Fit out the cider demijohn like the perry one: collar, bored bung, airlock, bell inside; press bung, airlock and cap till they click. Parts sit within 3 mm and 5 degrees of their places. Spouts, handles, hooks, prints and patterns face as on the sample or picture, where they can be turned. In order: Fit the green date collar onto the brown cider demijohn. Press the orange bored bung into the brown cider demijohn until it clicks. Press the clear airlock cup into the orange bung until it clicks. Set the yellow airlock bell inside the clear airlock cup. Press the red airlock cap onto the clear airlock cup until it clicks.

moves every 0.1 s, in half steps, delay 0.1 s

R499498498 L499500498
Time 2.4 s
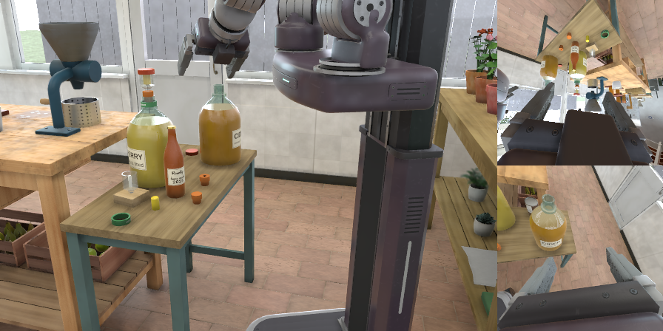C519 R529542649447566554532457584094e549442589 L476523480463565566408488462094e522422448

L499502496
L501506492496502498500
L503516480492506496500
L505528466486512495500
L506542451480516493500
L509552434473520490500
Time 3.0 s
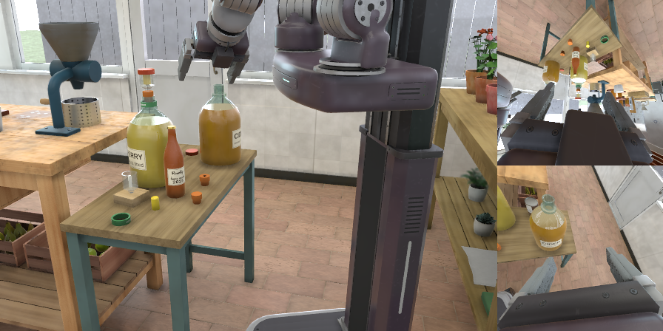C519 R529542649447566554532457584094e549442589 L477528476469571564406488468094e519424446

L510562416466522490500
L509568394461526491500e467522465
L508572372457530492500e465528459
L506576349451532494500e464532452
L500574331446536498500e463534446
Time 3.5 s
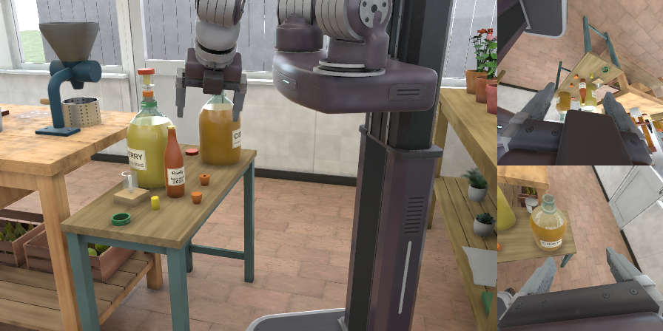C519 R529542649447566554532457584094e549442589 L480545450488590542401489494094e509430435

L495572318444538499500e466540440
Re501500502 L489568309442540503500e472548439
L482562307443542507500e477552435
Re502498503 L477554313448544511500e485556432
Re502498503 L471550323451546514500e491560430
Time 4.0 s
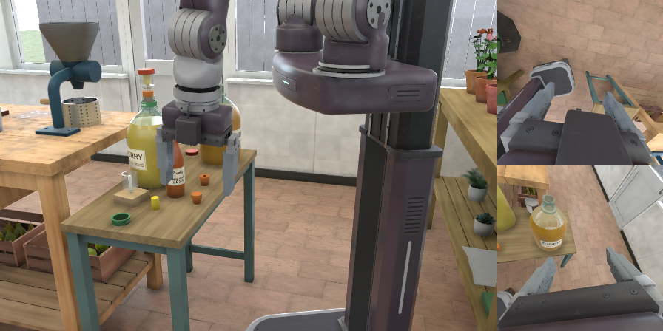C519 R529542649447566554532457584094e549442589 L477562402493600500406493534094e502443418

L471546340456546518500
L470542358461548518500
L473536376469546518500
L479532397474544519500
L484530420480542517500
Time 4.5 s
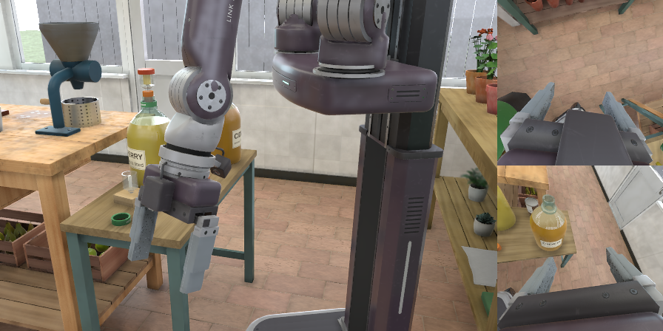C519 R529542648447566554532457584094e549442589 L471573368475594476426498567094e502456403

L487530442483540515500
L492528462488534514500
L497524475491528512500
L501520484494524509500
L501514492496518505500
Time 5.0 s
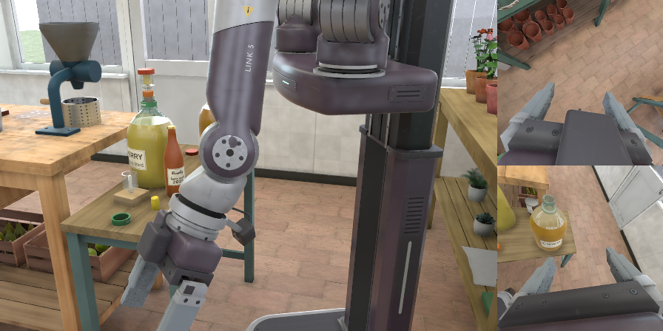C519 R529542648447566554532457584094e549442589 L468582354455586476454500589094e508470390

L502508496500510503500
hold
hold
hold
B500499500
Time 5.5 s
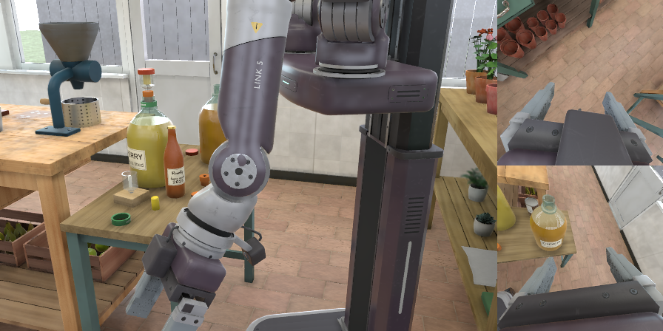C519 R529542648447566554532457584094e549442589 L468583353452585479460500592094e509471389

B500495498
B500487494
B499477490
B498468486
B498461482
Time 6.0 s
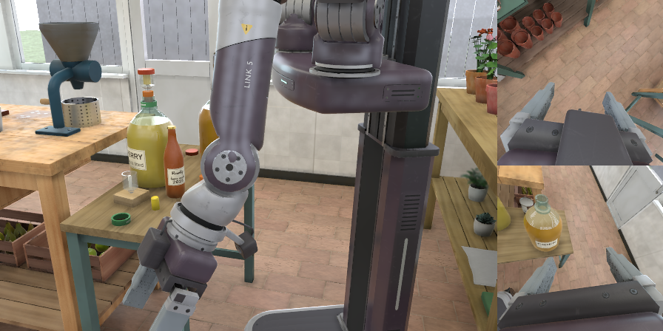C519 R531541655448565555534457583094e550442594 L465584361452585480462499592094e507471394

L501496504498500501500 B498454479
B497447477
B497441474
B496436472
B496432470
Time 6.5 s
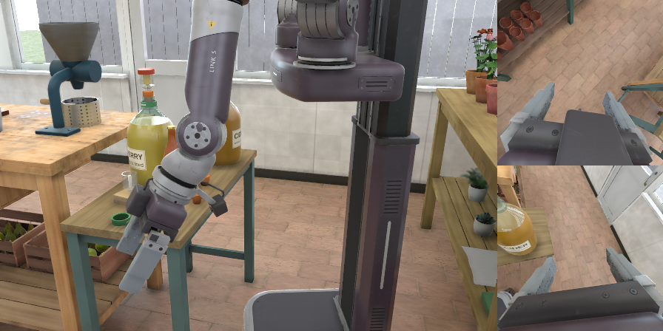C519 R544542686454566560542457580094e557442626 L450584400449585485470500596094e495471431

B496429468
B496428468
B495427468
B495426467
B496428467
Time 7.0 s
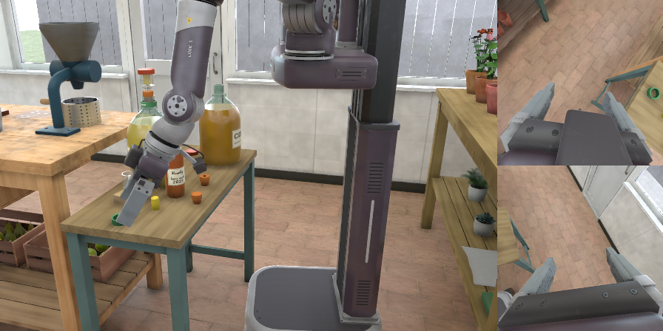C519 R563542724461566564551457575094e570442662 L437584451448585490482500598094e485471476

B496430469
B496434471
B497438473
B497443475
B497449477
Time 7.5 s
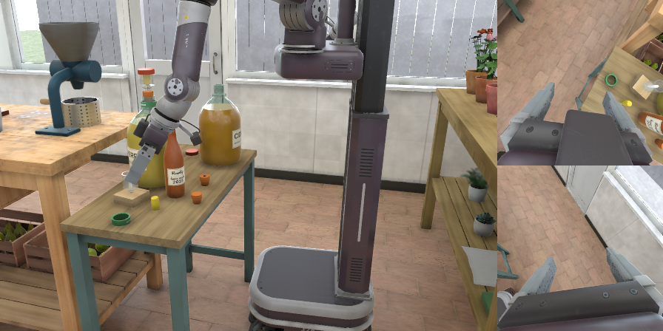C519 R583542754467566568557457570094e582442688 L431583493447585495491500600094e481471510

B498457480
B499465484
B499472488
B499480492
B499490495
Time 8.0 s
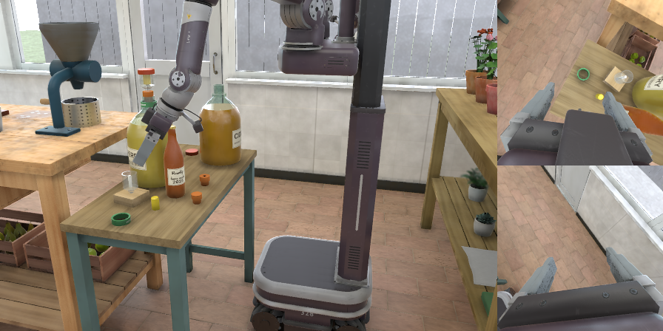C519 R596542771471566570562457566094e592442707 L429583520447585498497500600094e480471536

hold
hold
hold
hold
hold
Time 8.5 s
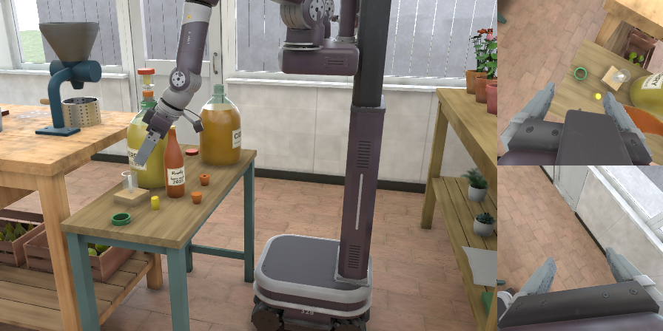C519 R598541771472566570562457565094e594442710 L429584522447585499498500600094e480471539

hold
hold
L500500500
hold
hold
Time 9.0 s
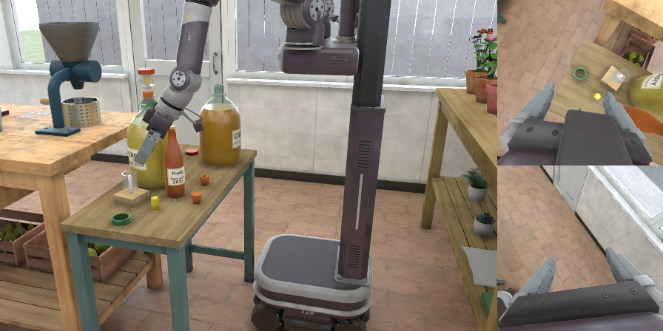C519 R598542772472566570562457566094e594442710 L429584522447585499498500600094e480471539

hold
R500510500e500510500 L500508500e500510500
R500526500e500526500 L500524500e500526500
R500542500e502542501 L502542501e500542500
R499550502e502550504 L502552501e498552499
R499552502e502552504 L500552500e498552499
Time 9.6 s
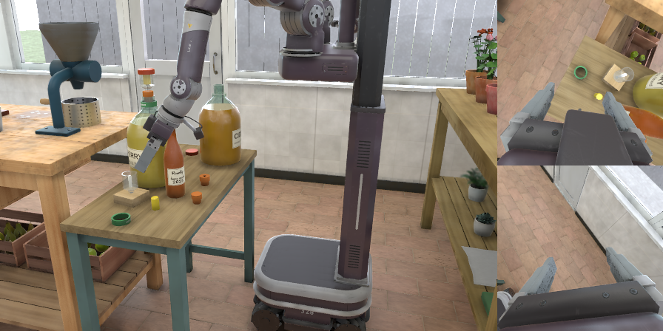C519 R598548772472566570562457566094e594447710 L429590522447585499498500600094e480476539

R502550501e502550501 L500548500e498550499
R502544501e499544497 L500540500e502542501
R500528500e494532494 L500528500e502530504
R500512500
hold
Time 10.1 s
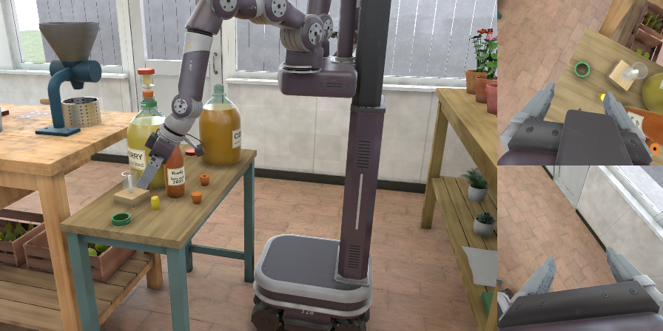C519 R598559772472566570562457566094e594459709 L429601522447585499498500600094e480488539

hold
hold
hold
L492510502500500500480
L479524504500502500500
L462544505500506500500
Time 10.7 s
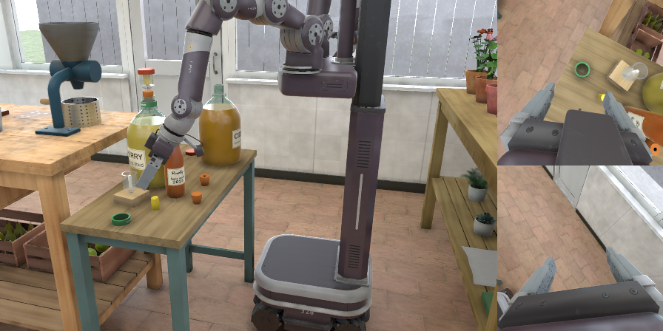C519 R598559772472566570562457566094e594459710 L428602522447585499498500600074e479491540

L447558506500510500500
L445566506500512500500
L452560506500510500500
L465546504500508500500
L478530501
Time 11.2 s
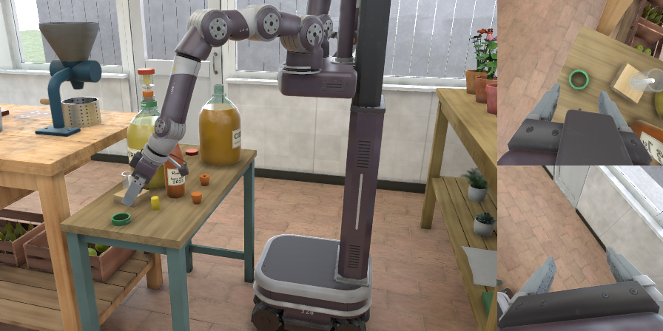C519 R598559772472566570562457566094e594459710 L417616523448585504506499600074e474506541

L489514498
L497504501
hold
hold
L500498500
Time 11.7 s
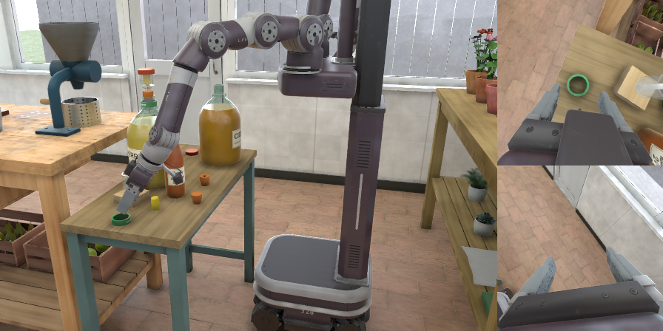C519 R598559772472566570562457566094e594459710 L414620523448585504507500600074e473512541

hold
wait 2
L493512500
L484524500
L476538497
L472540497
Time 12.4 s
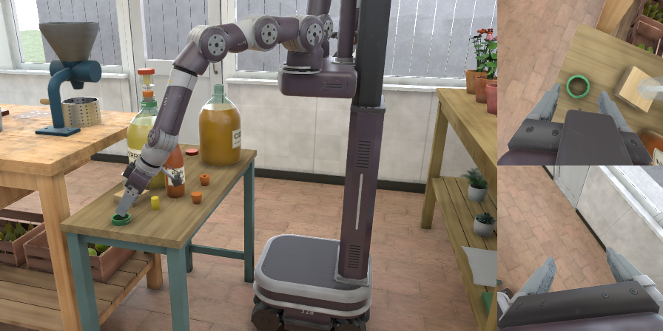C519 R598559772472566570562457566094e594459710 L412622523448585504507499600074e473515542

L477536500
L483524501
L491512499
hold
hold
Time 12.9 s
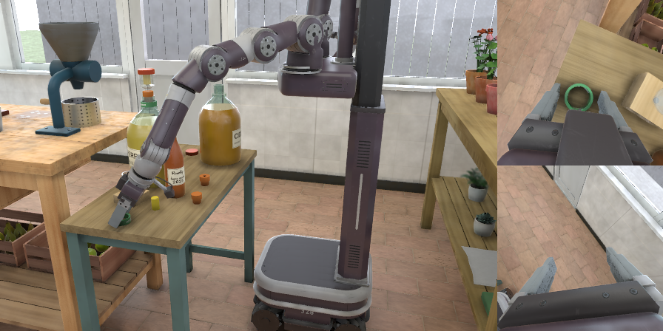C519 R598559772472566570562457566094e594459710 L407630523447585504507500600074e473527544

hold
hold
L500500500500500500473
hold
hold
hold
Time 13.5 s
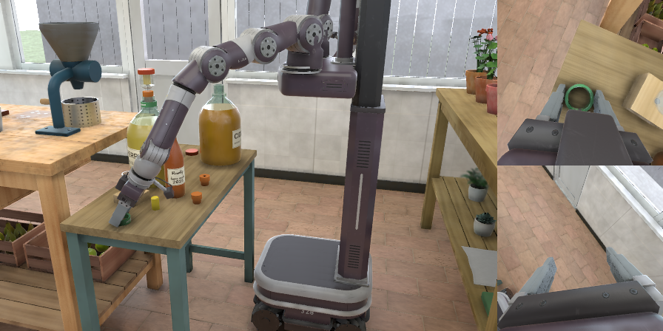C519 R598559772472566570562457566094e594459710 L407630523447585504507500600051e473528544

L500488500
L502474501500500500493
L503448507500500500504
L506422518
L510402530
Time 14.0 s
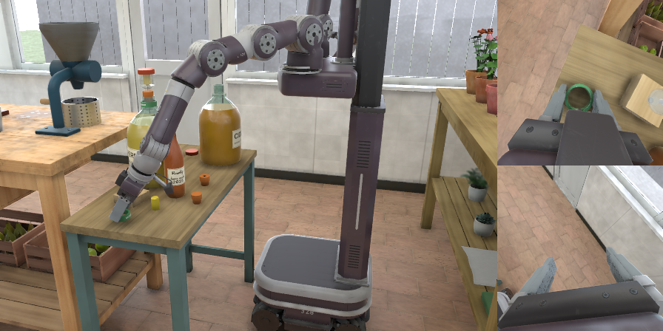C519 R598559772472566570562457566094e594459710 L407625523447585504507500600051e472521544

L515396542500502500500
L520396552
L523398558
L524402564501502498500
L527404568
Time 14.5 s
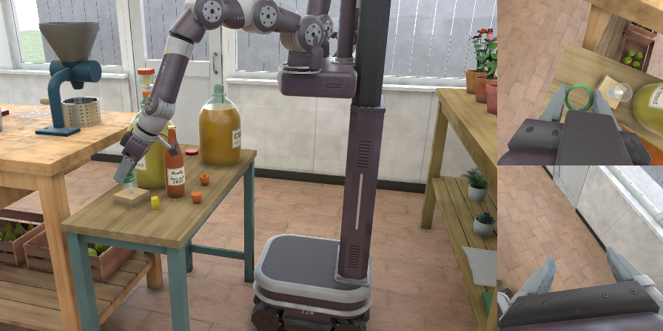C519 R598559772472566570562457566094e594459710 L411597535447585504507500600051e472486551

L528410573501504498500
L529412576
L531418580
L534424583
L536430587500504500500
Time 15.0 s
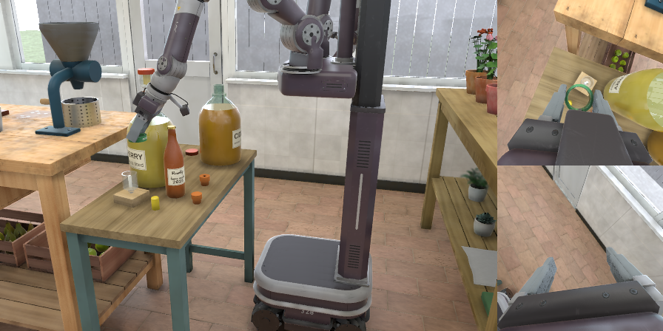C519 R598559772472566570562457566094e594459710 L419575554447585504509500600051e480463565

L537434590
R500498500 L539440594
L542446596
L544452597503502499500
L546456598503504499500e554460558
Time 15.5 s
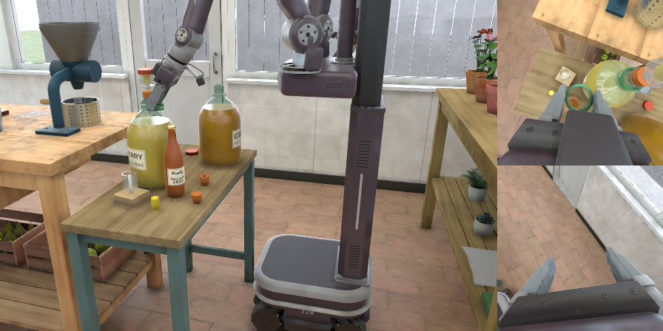C519 R598559772472566570562457566094e594459710 L429559578447585505510501599051e493448581

L548462602500504500500e555466556
L550468603
L551472606
L551474606501504498500
L552480607
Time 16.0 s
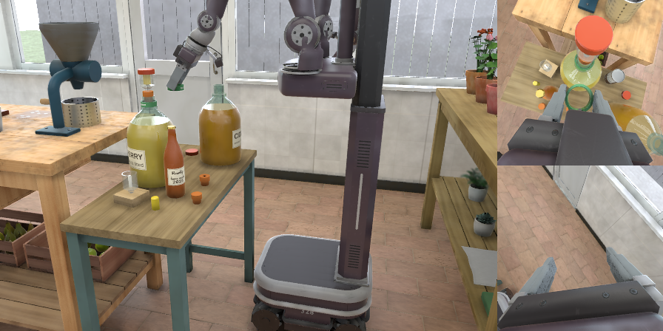C519 R598559772472566570562457566094e594459709 L440550601447585505512501599051e505442592

L552484604
L553486605
L554490603500504500500
L555496601
L555500601
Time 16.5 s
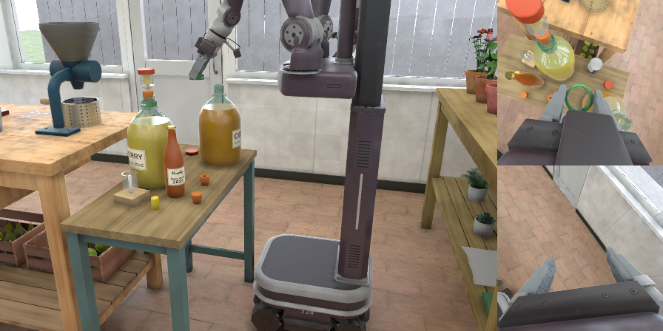C519 R598559772472566570562457566094e594459709 L454547628448585506514501599051e512438605

L552506595503502499500
L544510585
L535512566
L523510547
L512506526
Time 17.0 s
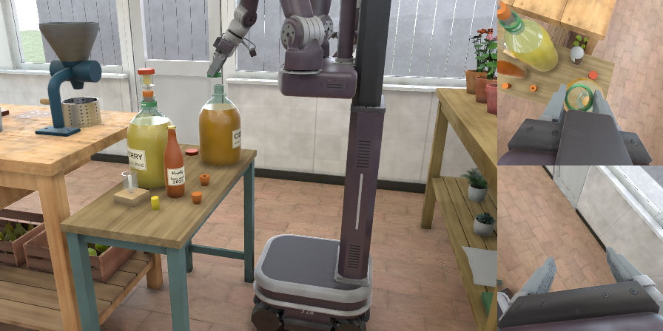C519 R598559772472566570562457566094e594459709 L467549651448585507514501599051e517440618

L505504510
hold
hold
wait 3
L498498496
hold
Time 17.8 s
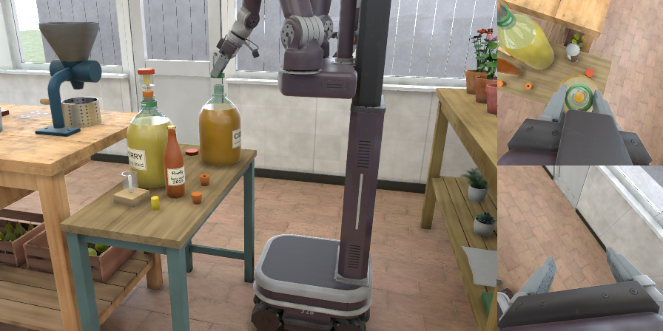C519 R598559772472566570562457566094e594459709 L468550654448585508515500599051e518441620

hold
hold
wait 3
L502504501
L502510504
L503514507503500499500
